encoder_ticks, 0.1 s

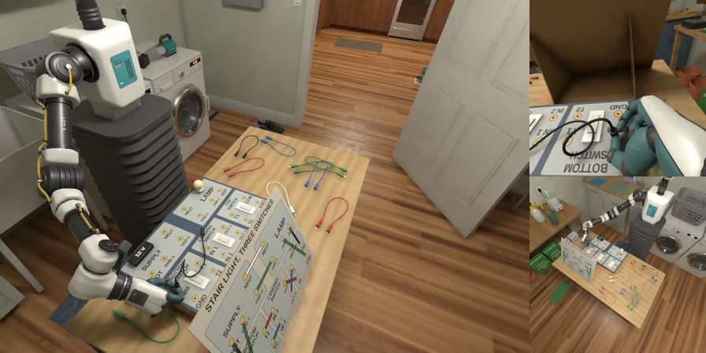R joints 27 40 57 81 -58 -4, 553 -449 50, 17 67 -72, 96 -26 -1, 1, tips 19 35 107, 19 57 107, 7 45 63, -11 43 55, -22 42 50. Torso joints 446. Base. Camera 913 -710 830, -29 68 -67, 91 41 3
2358,2507,2696,2967,1390,2008,1,19,35,107,19,57,107,7,45,63,-11,43,55,-22,42,50,446,0,0,2048

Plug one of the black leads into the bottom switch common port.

2358,2500,2682,2967,1393,1996,0,20,56,94,22,39,95,7,45,63,-11,43,55,-21,42,51,445,0,0,2048
